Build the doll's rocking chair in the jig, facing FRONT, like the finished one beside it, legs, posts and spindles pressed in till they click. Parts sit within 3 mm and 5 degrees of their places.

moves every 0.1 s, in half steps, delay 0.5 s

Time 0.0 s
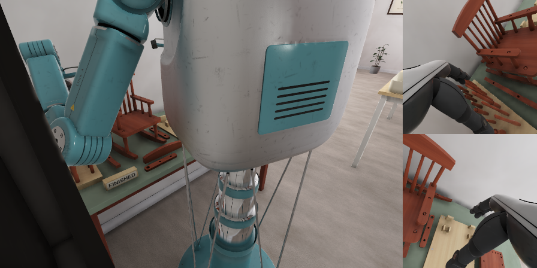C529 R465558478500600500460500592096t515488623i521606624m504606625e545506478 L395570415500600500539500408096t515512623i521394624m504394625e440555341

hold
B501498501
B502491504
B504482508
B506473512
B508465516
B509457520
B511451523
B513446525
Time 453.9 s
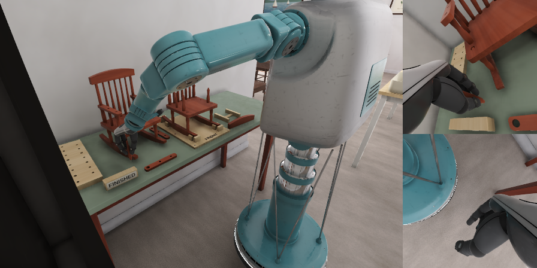C529 R653700493550575456444567550024t515519624i516574626m506543574e668581492 L433611418500600499593499463004t516463625i524445626m507444626e490520361

L533406536497532502500
L539404542498536501500t501491497i499506498m500504498
L545408544498536501500t501490497
L551414550498538501500t501489497
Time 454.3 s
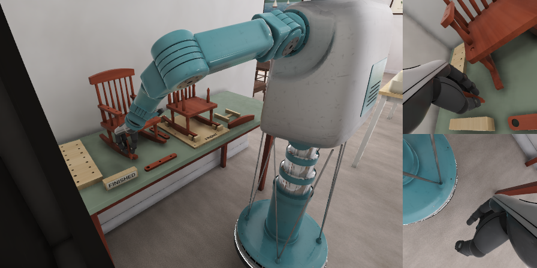C529 R653700493550575456444567550024t515519624i516574626m506543574e668581492 L434609419500600499592499460004t516463625i524445626m507444626e490519360

L559424555498538501500i498507498
L565436560499538503500m499505498
L567448564498538504500
L569460570498540504500
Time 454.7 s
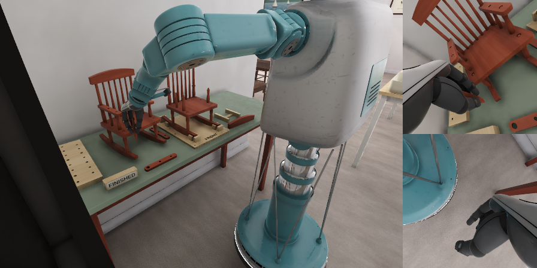C529 R653700493550575456444567550024t515519624i516574626m506543574e668581492 L441590426498600497581500441003t516463625i524445626m507444626e493509356

L569468574499540503500t501493498i499505498m500503499
L569476577501538502500
L568484580499538503500
L569490584499538503500
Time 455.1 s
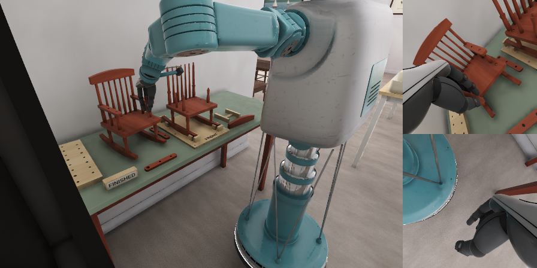C529 R653700493550575456444567550024t515519624i516574626m506543574e668581492 L453574437495600497562501421003t516462625i524445626m507444626e495504354

L567492588499538503500e462574577
L561494591501538502500
L556498594502538503500
L550502599502538503500
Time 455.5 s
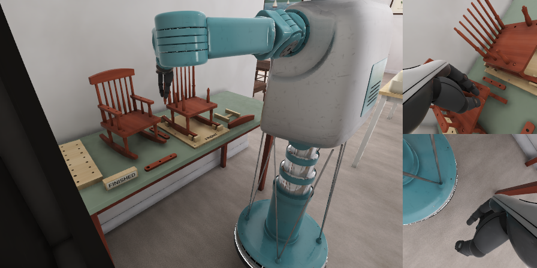C529 R653700493550575456444567550024t515519624i516574626m506543574e668581492 L467567452491600498537501407003t516463625i524445626m506444626e491512359

L544504600500538504500
L534508604502536503500
L528514606502536503500t501491497m500504498
L527526604502536503500t501490497i498506498
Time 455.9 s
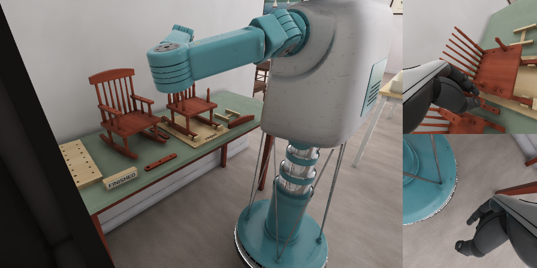C529 R653700493550575456444567550024t515519624i516574626m506543574e668581492 L481565471489599501509502400003t516463625i524445626m506444626e483527375

L530538597502538503500t501489496i498507497m500505497
L535548587505538504500
L538556578505536504500
L535554561504532502500i499506498
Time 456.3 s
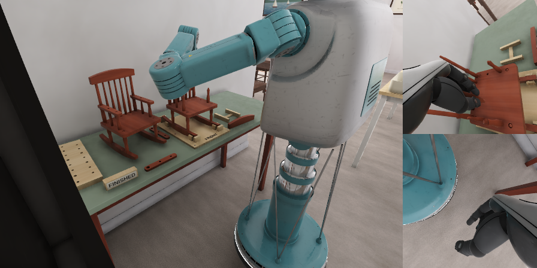C529 R653700493550575456444567550024t515519624i516574626m506543574e668581492 L490565492487599505482502402003t516463625i524445626m506444626e479538398

L527546545504524502500
L515526524503512501500
hold
L500502500500500500500
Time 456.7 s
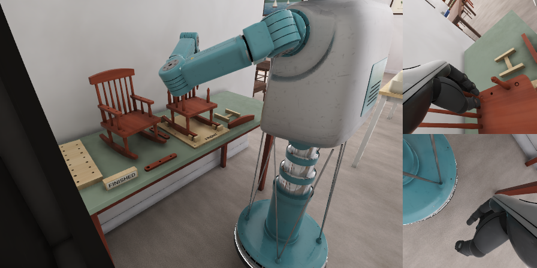C529 R653700493550575456444567550024t515519624i516574626m506543574e668581492 L497573513486599510455503410003t515463625i524445625m507444625e482543419

hold
hold
hold
hold
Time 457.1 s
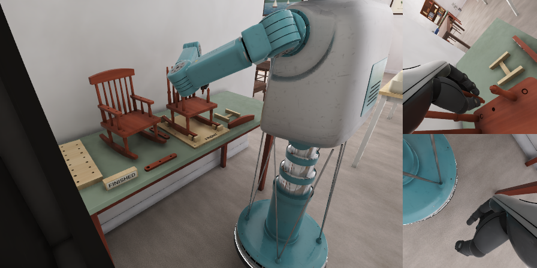C529 R653700493550575456444567550024t515519624i516574626m506543574e668581492 L503582523487598514440504420003t515462624i524445626m507444625e487547429

L497498499
hold
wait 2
L494512494499500503500t502488496i498507497
L488524489500500504500i498508497
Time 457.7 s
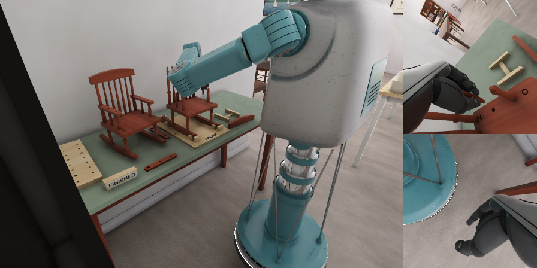C529 R653700493550575456444567550024t515519624i516574626m506543574e668581492 L503582523487598514440504420003t515462624i524445626m507444625e487547429

L488530489500500504500
L490526492502500503500
L495520496501500502500t501490497i498507498
L499512498t501491498i498506498m500504499
L502506499
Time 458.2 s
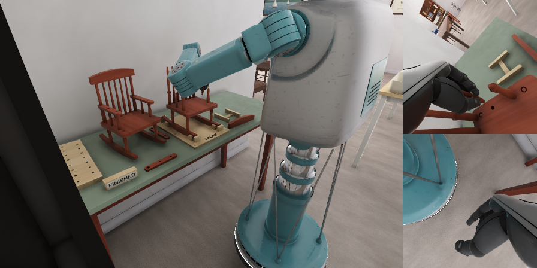C529 R653700493550575456444567550024t515519624i516574626m506543574e668581492 L502583522486598514440503420003t516462624i524445625m507444625e487547428

L503504498
L502502496t502491497i499505498
L502502496
L498502501494500494500
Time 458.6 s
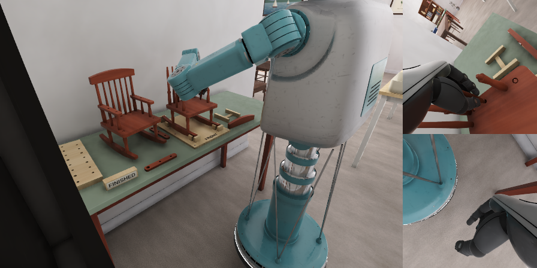C529 R653700493550575456444567550024t515519624i516574626m506543574e668581492 L500588521484598514440502420003t515463624i524445626m507444625e487549426

L494502506488500489500
L492502510484500486500
L492502510486500485500
L493504507487500487500
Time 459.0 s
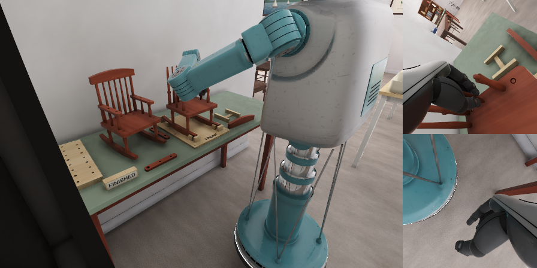C529 R653700493550575456444567550024t515519624i516574626m506543574e668581492 L501589520484598515440502420003t516463625i524445626m507444626e487549425

L496504505490500492500t501490497i498506498m499504498
L499504503495500496500
L498504501t501489496
Lt502488496i499507497m500505498
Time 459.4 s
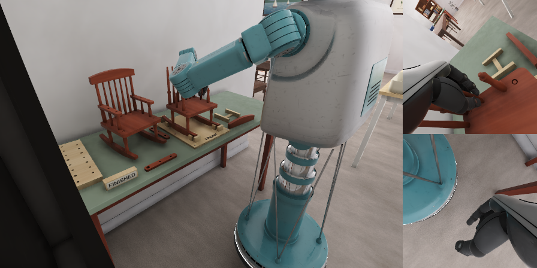C529 R653700493550575456444567550024t515519624i516574626m506543574e668581492 L500589521492599506440500420003t516463625i524445626m507444626e488548429

Lt502487496
Lm500505497
L500504500t501488496i498507497
L500508500
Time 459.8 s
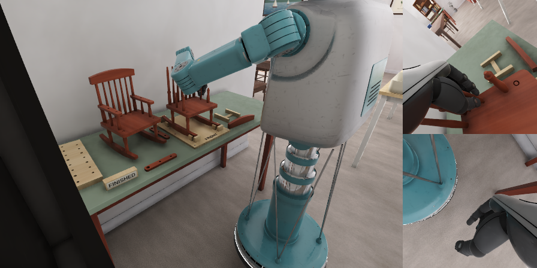C529 R653700493550575456444567550024t515519624i516574626m506543574e668581492 L499590522497600501440499420003t516463625i523445626m506445626e489547434

L500510500
L499510498
L500508500t501494498i499504499m500503499
Lt501500500i501500500m500501500
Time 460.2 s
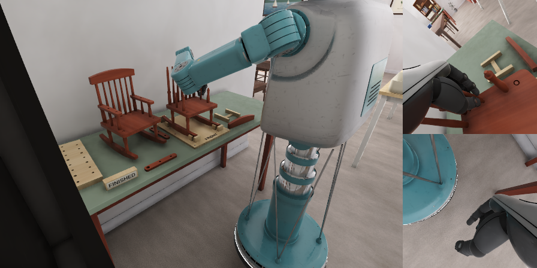C529 R653700493550575456444567550024t515519624i516574626m506543574e668581492 L499590522497600501440499420002t516462625i524445625m507445625e489547434

Lt500501500i500499500m500499500
Lt500501500i500498500m500498500
Lt500502500i499497500m500497500
Lt500502500i500497500m500497500
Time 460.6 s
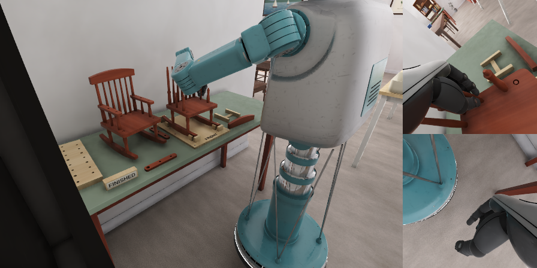C529 R653700493550575456444567550024t515519624i516574626m506543574e668581492 L499590522497600501440499420003t515462624i524445625m507444625e489547434

Lt500508500i500491500m500491500
Lt500506500i500493500m500493500
hold
Lm500499500
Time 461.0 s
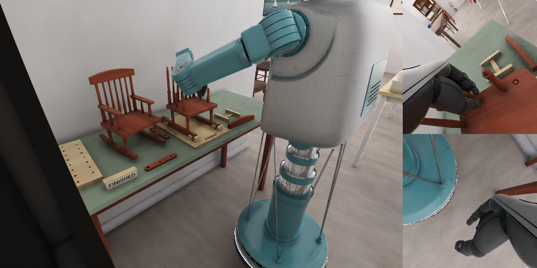C529 R653700493550575456444567550024t515519624i516574626m506543574e668581492 L499591522497600501440499420007t516465625i524443625m507443625e489547434

hold
hold
L500492500
L500474500e490484499
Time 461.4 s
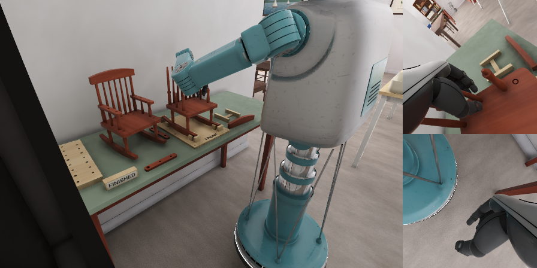C529 R653700493550575456444567550024t515519624i516574626m506543574e668581492 L499591522497600501440499420021t516471625i524436625m507435625e489547434

L500460500
L500456500
L501454502
L500448504499500498500
L499444510
L499446517500500496500
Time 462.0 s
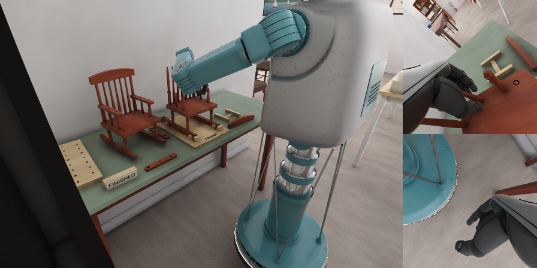C529 R653700493550575456444567550024t515519624i516574626m506543574e668581492 L499589522497600501440499420022t516472625i524435625m507434625e488546434

L505456518
L516472514
L520486506499500498500
L513496501
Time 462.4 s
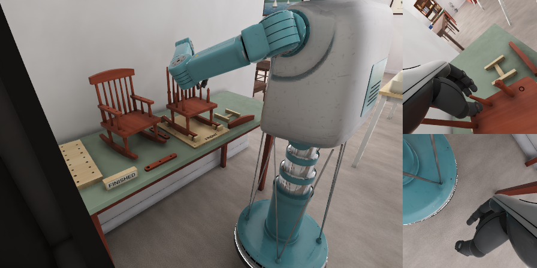C529 R653700493550575456444567550024t515519624i516574626m506543574e668581492 L499579522497600501440499420022t516472625i524435625m507434625e487541434

hold
hold
hold
L499522503
